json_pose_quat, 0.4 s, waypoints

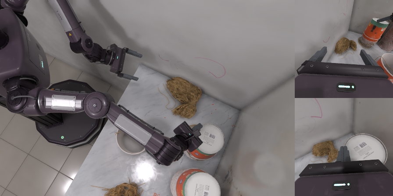R 708 -501 251, 75 31 -59, 35 -93 -5, 0. L 539 -149 244, 82 -40 -41, -43 -90 3, 110. Camera 439 -616 1262, 9 29 -95, 95 -30 0
{"right": {"position": [0.708, -0.501, 0.251], "rotation": [0.103, -0.878, -0.150, -0.443], "gripper": 0.000}, "left": {"position": [0.539, -0.149, 0.244], "rotation": [0.131, 0.821, -0.179, 0.526], "gripper": 0.110}}

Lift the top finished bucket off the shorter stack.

{"right": {"position": [0.718, -0.493, 0.256], "rotation": [0.065, -0.888, -0.074, -0.448]}, "left": {"position": [0.540, -0.145, 0.244], "rotation": [0.133, 0.820, -0.178, 0.528]}}
